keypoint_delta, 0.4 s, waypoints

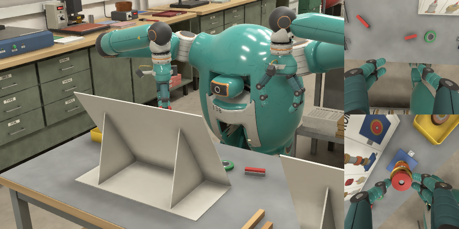R -46 478 1338, 1 100 -1, -7 1 100, 43, tips 0 -31 146, 12 29 147, -12 29 147. L 282 431 1188, 0 100 0, -82 0 58, 68, tips 0 43 146, 12 -42 146, -12 -42 146. Base. Camera 637, -2 35 94, 100 5 0

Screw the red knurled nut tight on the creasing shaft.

R500500500493500525507499475t500531488i500476493m500475492 L500500500497500503504500498t500500500i500499500m500499500 B500500500
